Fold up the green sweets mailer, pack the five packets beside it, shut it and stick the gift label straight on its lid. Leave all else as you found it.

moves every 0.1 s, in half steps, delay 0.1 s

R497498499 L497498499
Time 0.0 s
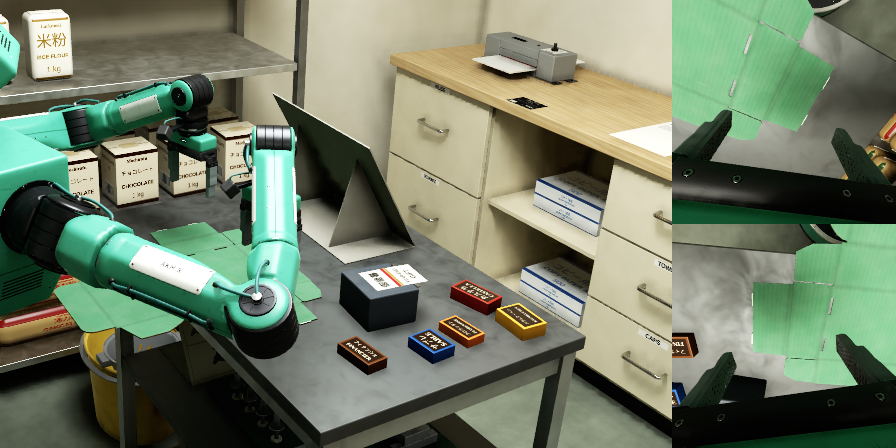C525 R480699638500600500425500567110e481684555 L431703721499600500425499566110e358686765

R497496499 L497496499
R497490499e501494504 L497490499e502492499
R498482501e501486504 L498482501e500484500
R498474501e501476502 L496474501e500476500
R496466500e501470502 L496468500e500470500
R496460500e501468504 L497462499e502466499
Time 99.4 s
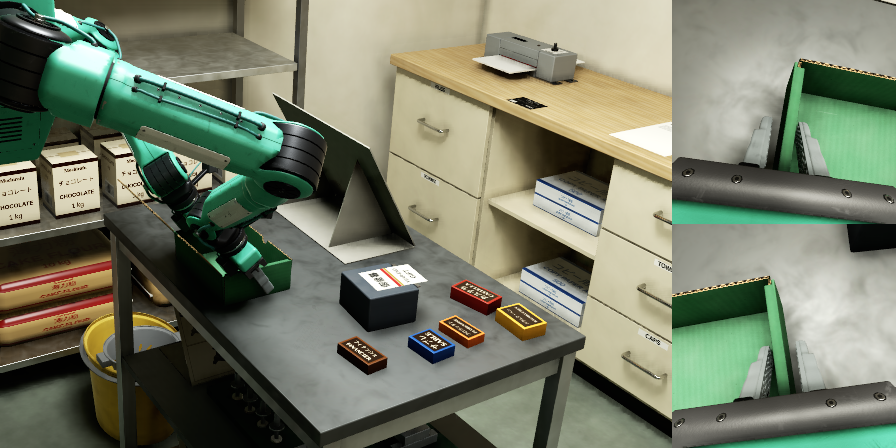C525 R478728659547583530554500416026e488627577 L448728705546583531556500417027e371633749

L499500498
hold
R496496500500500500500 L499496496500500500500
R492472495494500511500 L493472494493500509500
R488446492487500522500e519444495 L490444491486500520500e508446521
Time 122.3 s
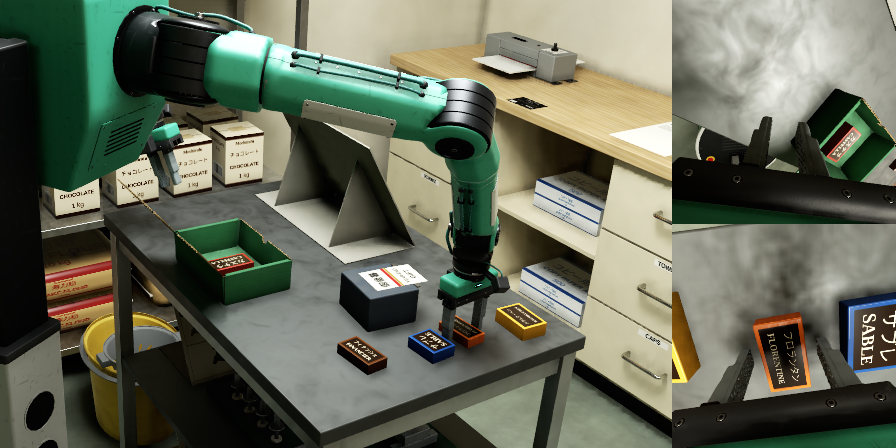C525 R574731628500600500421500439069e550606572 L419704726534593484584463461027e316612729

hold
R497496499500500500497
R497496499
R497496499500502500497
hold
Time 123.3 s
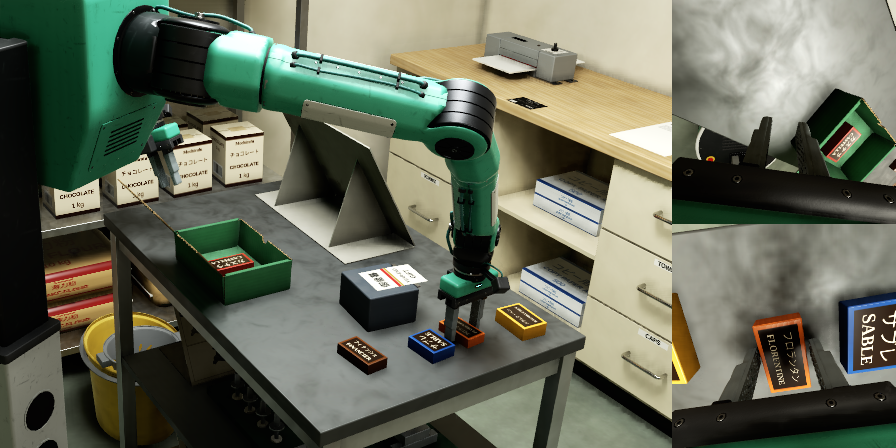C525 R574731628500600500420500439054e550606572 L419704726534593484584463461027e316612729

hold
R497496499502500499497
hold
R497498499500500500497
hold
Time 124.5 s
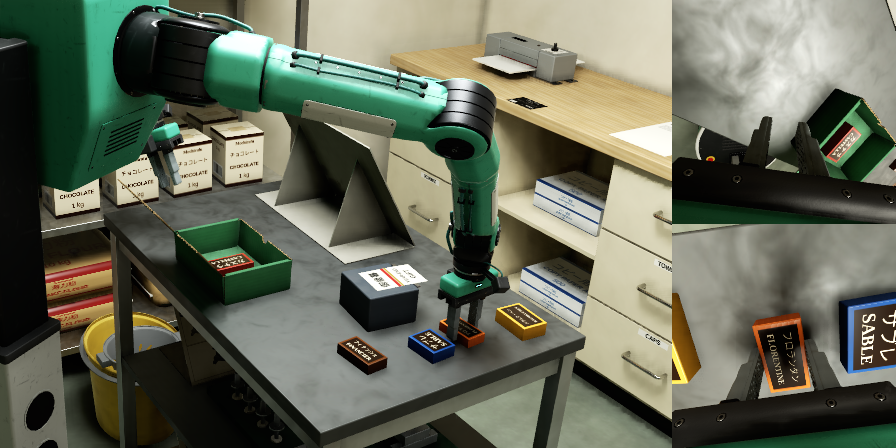C525 R574731628500600500420500440044e550606572 L419704726534593484584463461027e316612729

R497496499500500500497
R497496499500500500497
R496478500500500500497
R498440501502500499497
R494412500501498497497
R485406499499494498497
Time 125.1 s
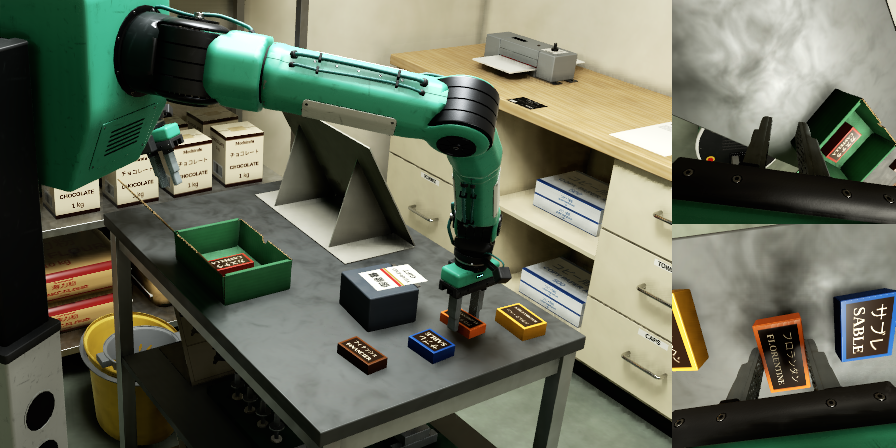C525 R574724629500600501420500440044e550603569 L420704726534593484584463461027e316612729

R460418503498476501497
R430432508500448500497
R406442511500426500497
R395448513500420500500
R392450514498418501500
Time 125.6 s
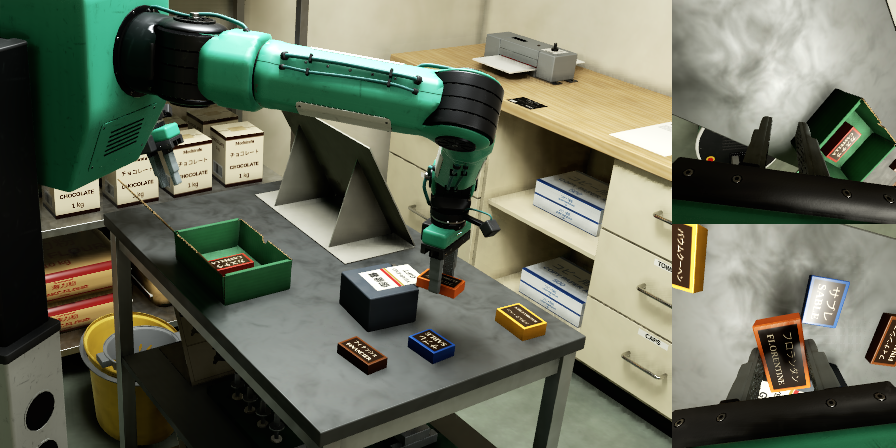C525 R559706631501600500450501413044e548597556 L419704726534593484584463461027e316612729

R389450513498418501500
R388454515500420500500
R389462519500422500500
R389478528500434500500
R384498538500458500500e516508580
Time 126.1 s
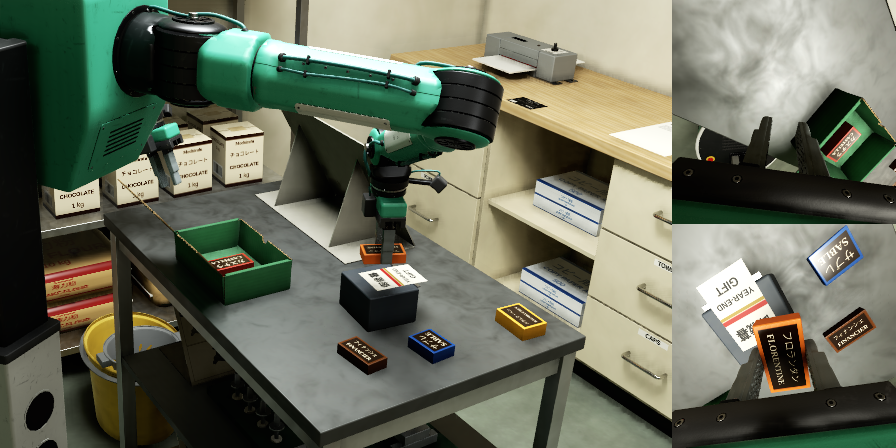C525 R531695635501600500520500402044e548596555 L419704726534593484584463461027e316612729

R378514549501476502500e517512609
R378524556501484502497e510522631
R379530558500486500497e503530640
R379532558500484500497e491540643
R378530556501484502497e476544644
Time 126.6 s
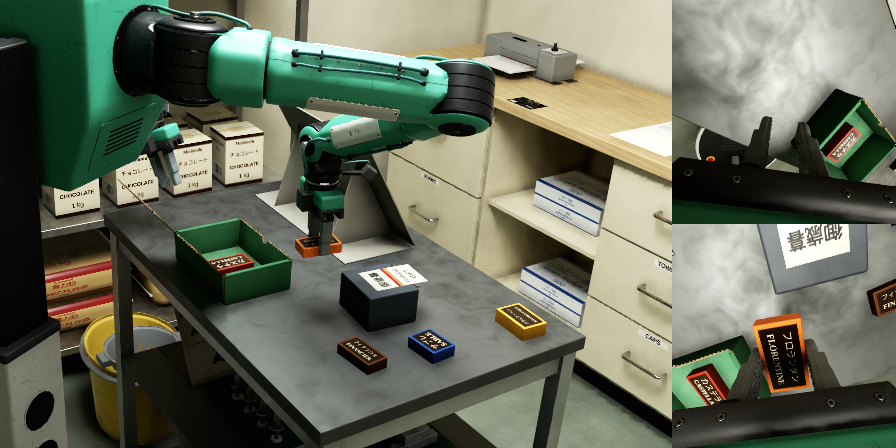C525 R500700650501600500540500408044e551600582 L419704726534593484584463461027e316612729

R379530558501484502497e466544644
R380530557500484500497e455546640
R380532557500484500500e444548633
R404524546501488502500e449536601
R451510523e472518549
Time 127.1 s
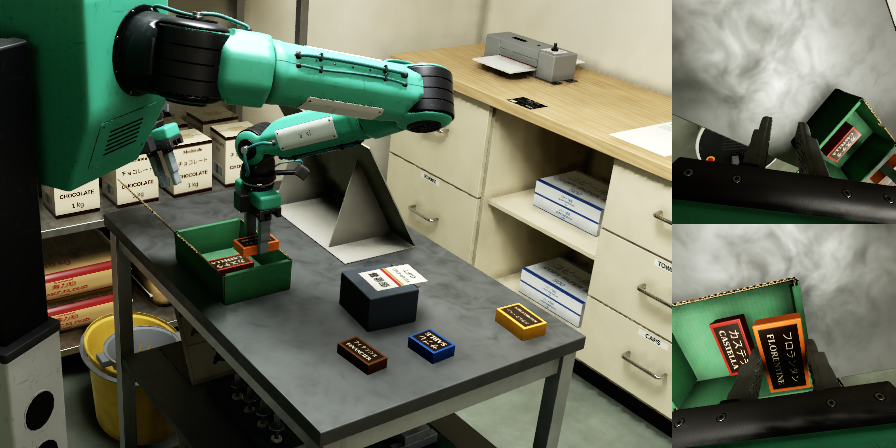C525 R469709665501600499553499415044e541612618 L419704726534593484584463461027e316612729

Re493508509
R502498495502500499500
hold
hold
R497530497
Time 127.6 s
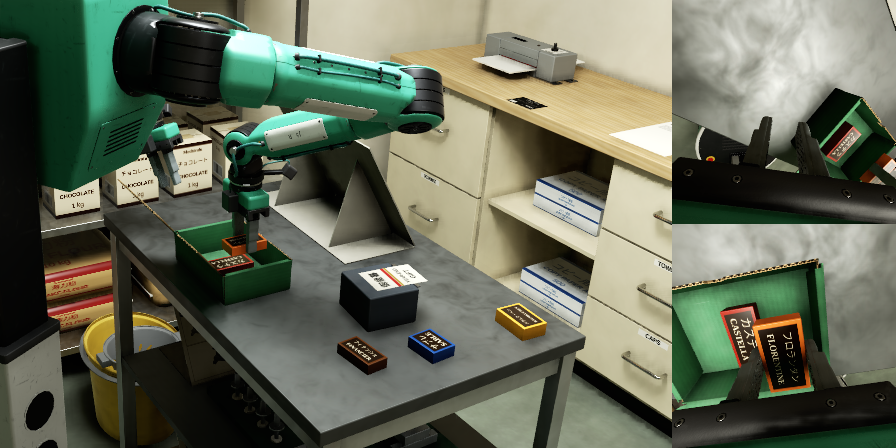C525 R466710667500600500554500416044e538615624 L419704726534593484584463461027e316612729

R493560494
R495572491e482540509
R497564497e486532508
R499560498e483534506
R499556498e485532506
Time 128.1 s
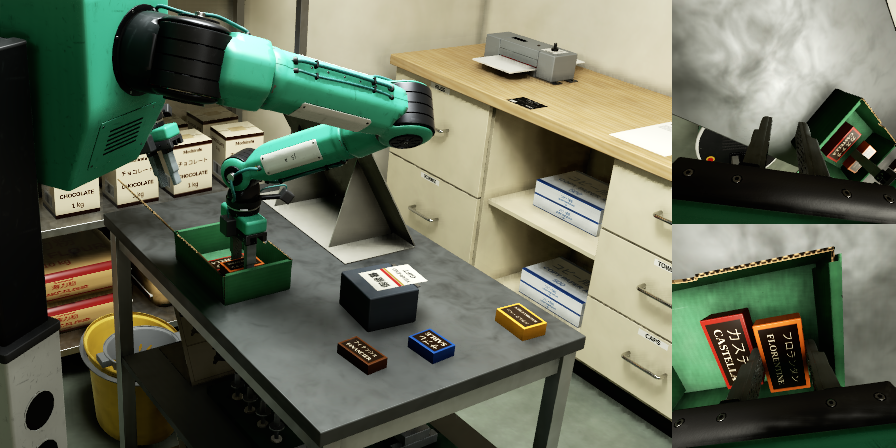C525 R465725666501600500554500416044e535622626 L419704726534593484584462461027e316612729

R499534498501500502497
R499512498500500500497
hold
hold
hold
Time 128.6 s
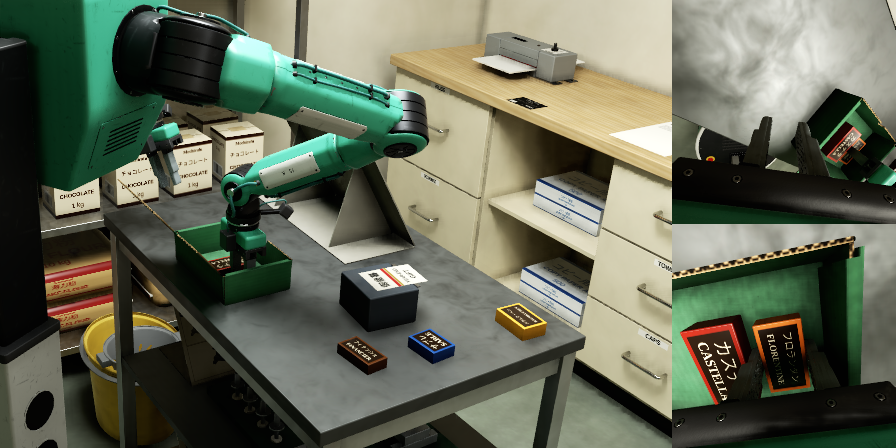C525 R465731666501600500554500416044e533627626 L419704726534593484584462461027e316612729

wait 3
R501498497
hold
R501500497
hold
hold
R499498498500500500514
R499498498500500500507
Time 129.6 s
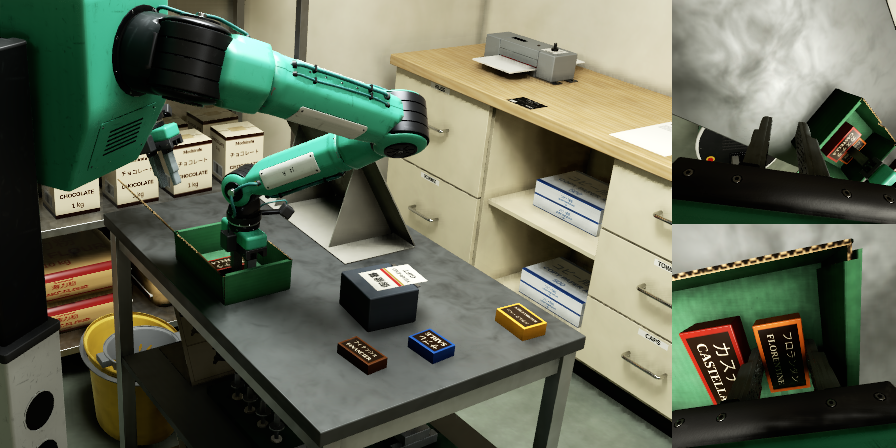C525 R466731666501600500554500416044e533627626 L419704726534593484584462461027e316612729

hold
hold
hold
hold
R499460498
R501422497
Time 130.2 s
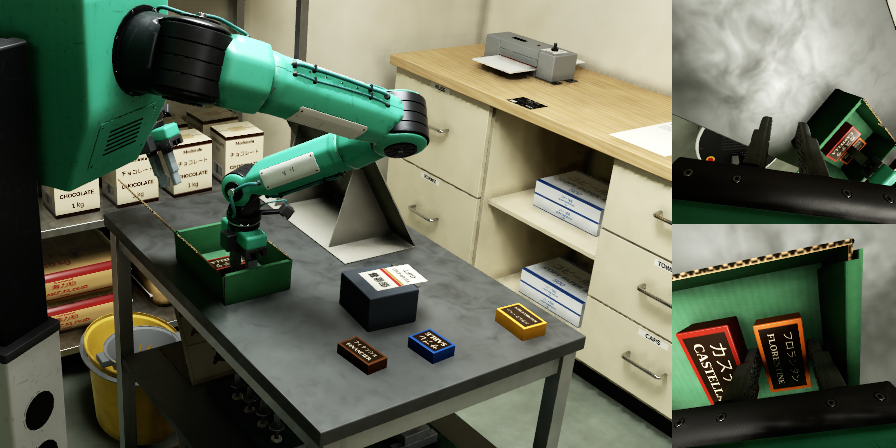C525 R466731666501600500554499416051e533627626 L419704726534593484584462461027e316612729

R501400497e523444493
R499410496e520446497
R497442497e511466500
R499478496
hold
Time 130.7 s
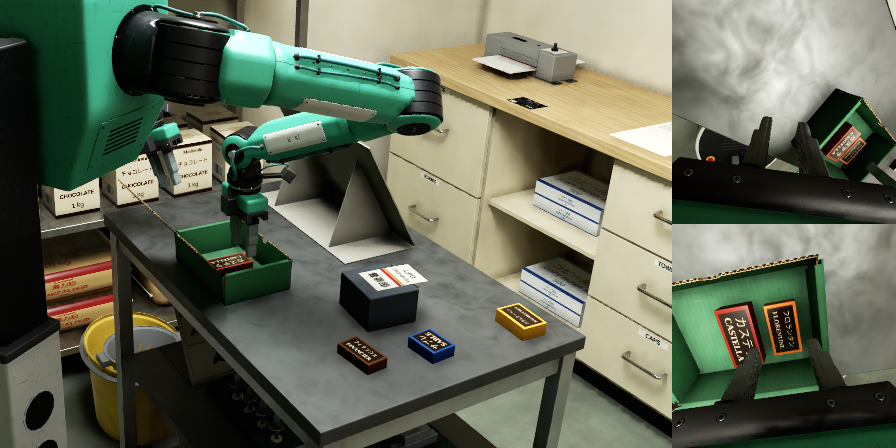C525 R466711666500600500554500416051e538616624 L419704726534593484584462461027e316612729

hold
R510472487500508500519
R526446468500518500500
R554448440500538500500e545466412
R578470412500556500500e550472374
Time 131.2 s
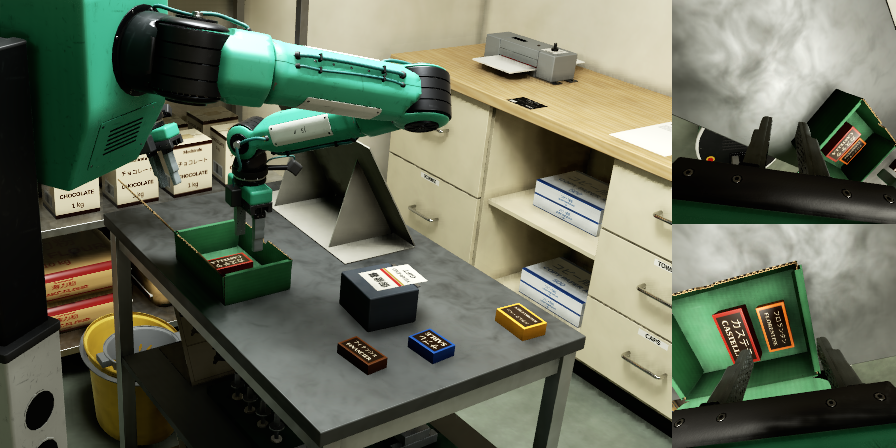C525 R469704662500600500547500412070e541613620 L419704726534593484584462461027e316612729

R591482398500566500500e547474345
R593486397500566500500e535474334
R592492400500566500500e518470336
R590502401500568500500
R587516402500566500500
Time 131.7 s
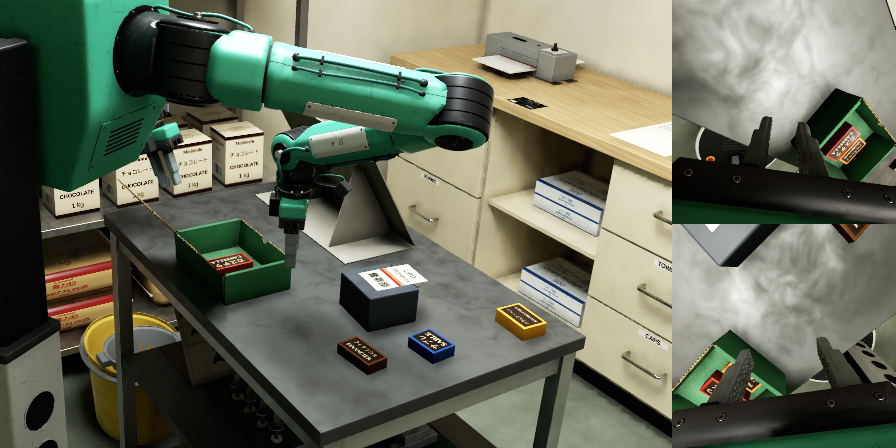C525 R493700636500600500490500401070e550605580 L419704726534593484584463461027e316612729

R587528402498564501500
R587536404498562501500
R588540406499564498500
R588542406499564498500
R581540411500558500500
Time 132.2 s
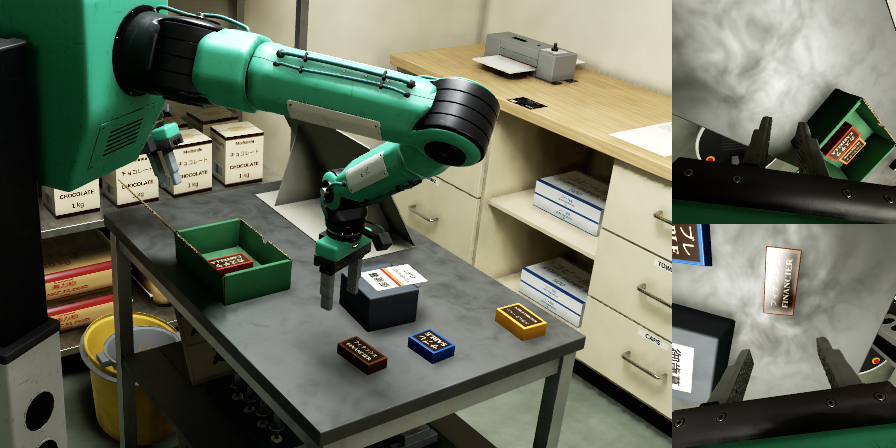C525 R516709611500600500436500423070e545598545 L419704726534593484584463461027e316612729

R550524442500538500500
R517506478
hold
R496498501
R498502501
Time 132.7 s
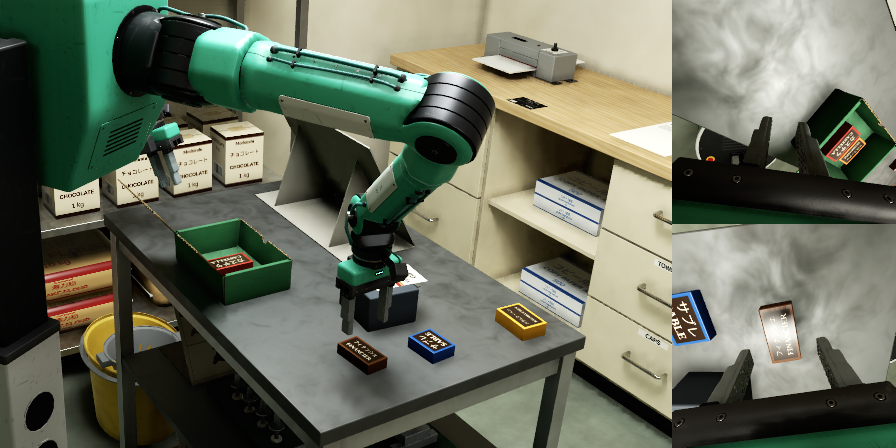C525 R525713601500600500421500439070e541594536 L419704726534593484584463461027e316612729

R499526503
R501550508
R499560509500498500500
R500556506
R497550503
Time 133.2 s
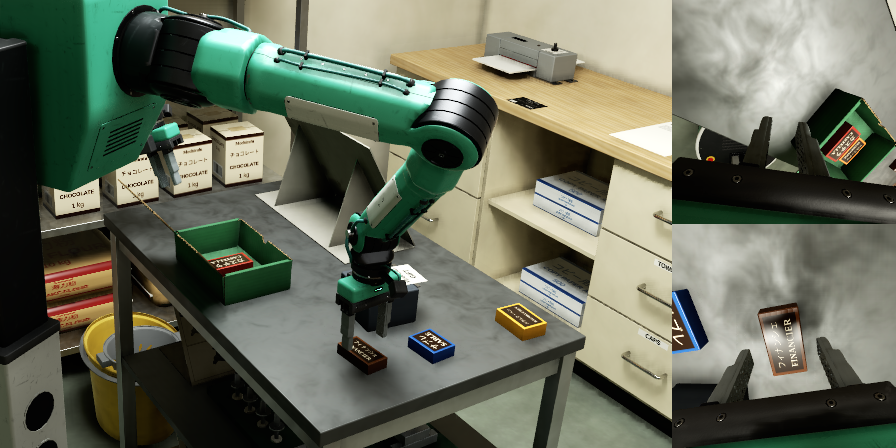C525 R526724603500600500421500438070e544598543 L419704726534593484584463461027e316612729

R496544500
R495526498
R499508498
hold
hold
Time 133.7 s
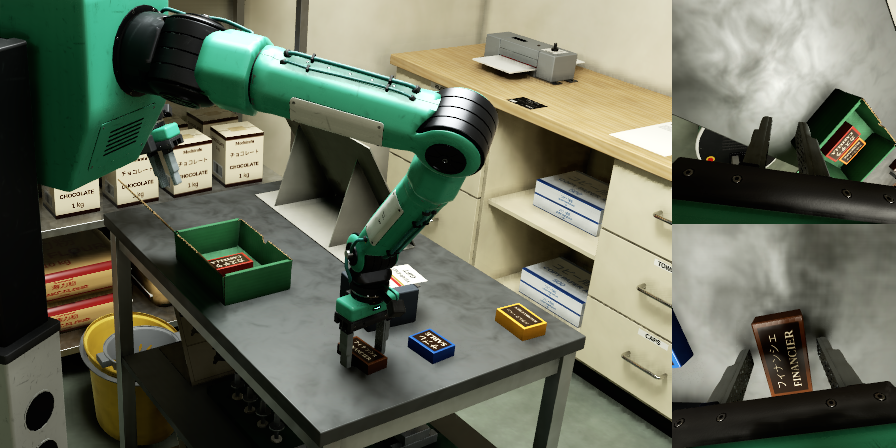C525 R526731603500600500421500438070e546603550 L419704726534593484584463461027e316612729

hold
R497498499
R496498500
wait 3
R497498499500500500497
hold
R497498499500500500497
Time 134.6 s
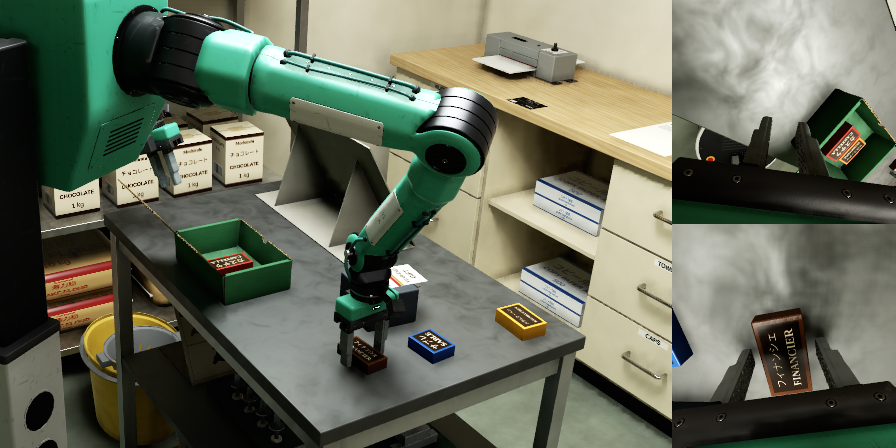C525 R526731603500600500421500438067e546603550 L419704726534593484584463461027e316612729

hold
R497498499500500500497
hold
R497498499500500500497
hold
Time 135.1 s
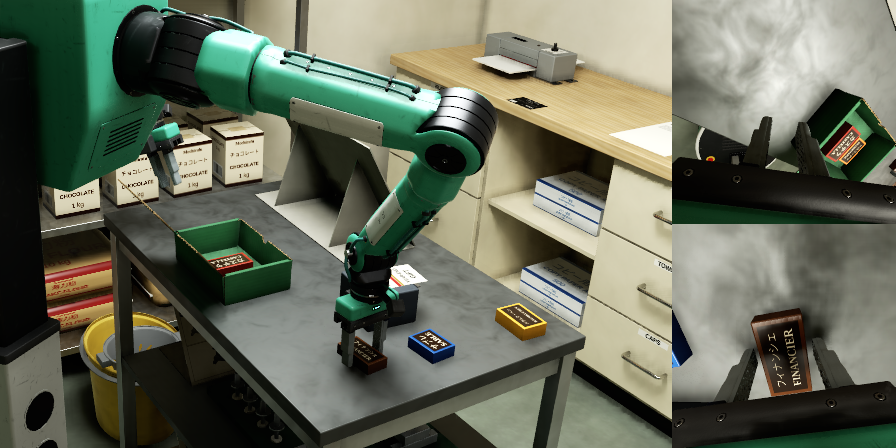C525 R526731603500600500421500438058e546603550 L419704726534593484584463461027e316612729

R497498499500500500497
hold
R498498501501500497497
hold
R497498499500500500497
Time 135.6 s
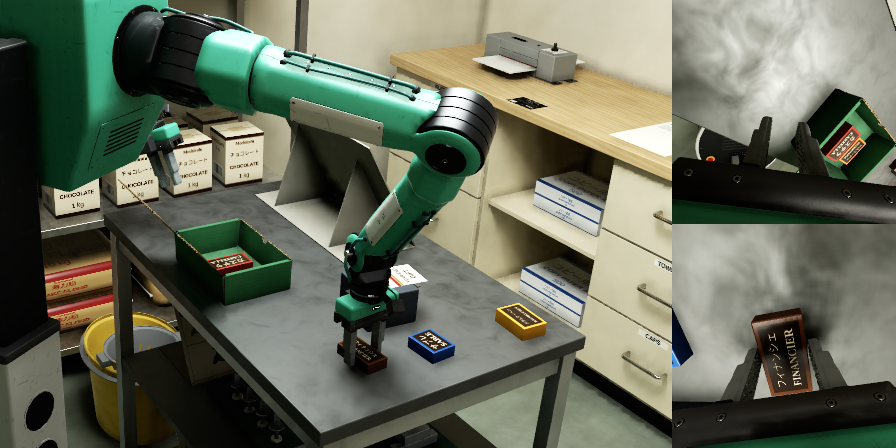C525 R526731603501600500421501438052e546603550 L419704726534593484584463461027e316612729

hold
R497498499500500500497
hold
R497498499500500500497
hold
R497498499500500500497
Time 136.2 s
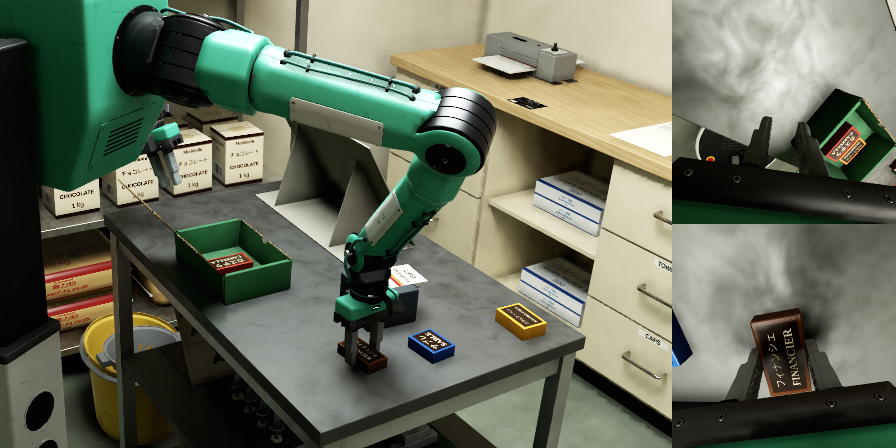C525 R526731603500600500421500438045e546603550 L419704726534593484584463461027e316612729

R497498499500500500497
R497498499500500500497
R497498499500500500497
R497498499500500500497
R497478499500500500497
R497444499500500500497
R496420501502500499497
R491418505500500500497
R477432524499496498497
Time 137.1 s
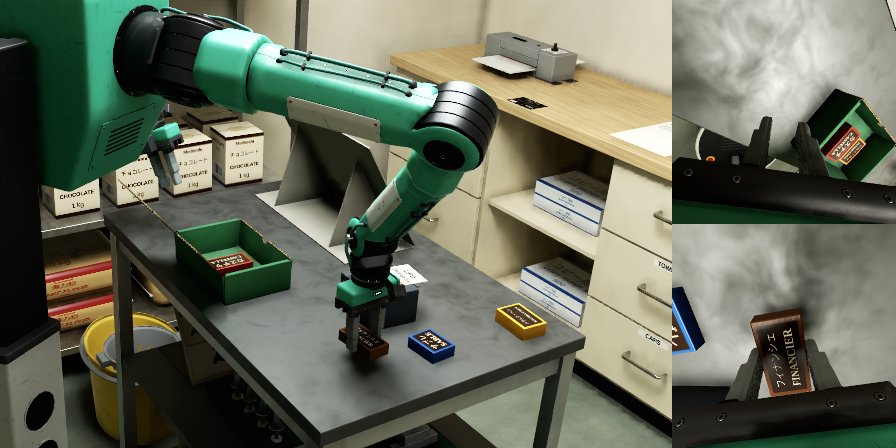C525 R525722603500600500421500438045e544599543 L420704726534593484584463461027e316612729

R454448552500490500497
R433464575500484500497
R422474588500482500497e528532590
R418480592500482500497e527538610
R416480594500482500497
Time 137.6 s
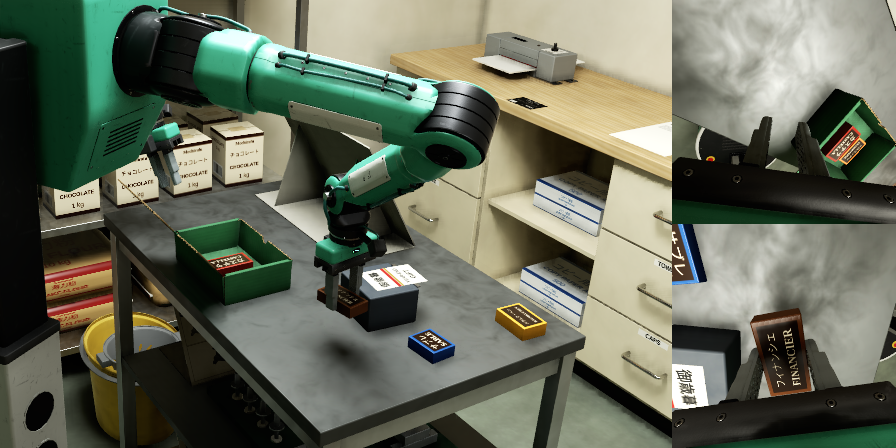C525 R513710617500600500428500431045e546600550 L419704726534593484584463461027e316613729

R413482591500482500497
R414482593500480500500e506546622
R416484593500476500500e494554622
R416490593500466500500e486550625
R416496593502452499500e477538635
